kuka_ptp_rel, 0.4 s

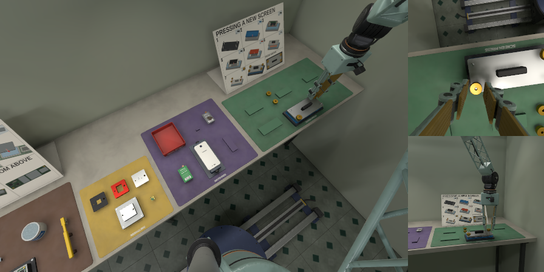R joints -27 51 89 0 40 138, 806 390 64, 0 0 -100, -93 37 0, 34. Torso joints 155. Base. Camera 19 260 742, 28 36 -89, 79 -61 0

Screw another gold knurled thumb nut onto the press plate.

PTP_REL {A1 -0.67, A2 -1.93, A3 0.11, A4 -0.03, A5 1.79, A6 -2.05}
